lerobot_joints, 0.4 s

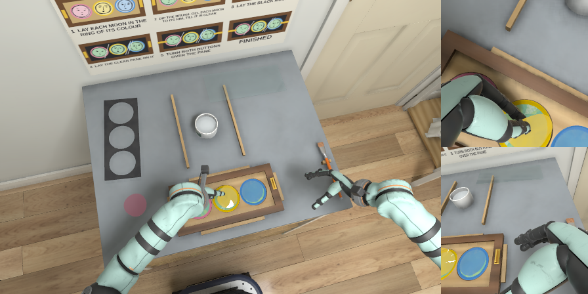R joints -2 67 1 123 96 -66 86, 397 -286 144, -5 77 -63, 88 -27 -39, 81, tips 13 -10 103, 18 89 104, 3 90 105. L joints 45 16 -44 89 72 -96 159, 466 -57 39, -7 -83 -56, -35 -50 79, 0, tips 13 -33 105, 14 -44 106, 5 -37 59. Torso joints 268. Base. Camera 270 50 980, 33 -14 -93, -24 -97 6
{"right_j1.pos": -1.7, "right_j2.pos": 66.8, "right_j3.pos": 1.2, "right_j4.pos": 122.9, "right_j5.pos": 95.7, "right_j6.pos": -65.7, "right_j7.pos": 86.1, "right_grip.pos": 100, "right_thumb_x.pos": 12.7, "right_thumb_y.pos": -10.5, "right_thumb_z.pos": 103.3, "right_index_x.pos": 17.8, "right_index_y.pos": 89.1, "right_index_z.pos": 104.2, "right_middle_x.pos": 3.4, "right_middle_y.pos": 89.7, "right_middle_z.pos": 105.2, "left_j1.pos": 44.9, "left_j2.pos": 15.9, "left_j3.pos": -44.4, "left_j4.pos": 89.2, "left_j5.pos": 72.0, "left_j6.pos": -95.9, "left_j7.pos": 158.7, "left_grip.pos": 0, "left_thumb_x.pos": 13.2, "left_thumb_y.pos": -33.0, "left_thumb_z.pos": 104.9, "left_index_x.pos": 14.3, "left_index_y.pos": -44.3, "left_index_z.pos": 105.8, "left_middle_x.pos": 5.2, "left_middle_y.pos": -37.0, "left_middle_z.pos": 58.8, "t1.pos": 267.9, "forward.pos": 0.0, "left.pos": 0.0, "turn_left.pos": 0.0}

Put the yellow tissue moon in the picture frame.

{"right_j1.pos": -1.6, "right_j2.pos": 66.8, "right_j3.pos": 1.1, "right_j4.pos": 122.9, "right_j5.pos": 95.7, "right_j6.pos": -65.8, "right_j7.pos": 86.2, "right_grip.pos": 100, "right_thumb_x.pos": 12.6, "right_thumb_y.pos": -10.3, "right_thumb_z.pos": 103.3, "right_index_x.pos": 17.8, "right_index_y.pos": 89.0, "right_index_z.pos": 104.3, "right_middle_x.pos": 3.4, "right_middle_y.pos": 89.6, "right_middle_z.pos": 105.3, "left_j1.pos": 45.0, "left_j2.pos": 16.1, "left_j3.pos": -44.3, "left_j4.pos": 89.5, "left_j5.pos": 72.3, "left_j6.pos": -96.3, "left_j7.pos": 159.1, "left_grip.pos": 73, "left_thumb_x.pos": 13.4, "left_thumb_y.pos": 10.5, "left_thumb_z.pos": 103.5, "left_index_x.pos": 13.3, "left_index_y.pos": -89.2, "left_index_z.pos": 104.4, "left_middle_x.pos": 5.2, "left_middle_y.pos": -36.9, "left_middle_z.pos": 62.0, "t1.pos": 267.9, "forward.pos": -0.1, "left.pos": 0.0, "turn_left.pos": 0.0}
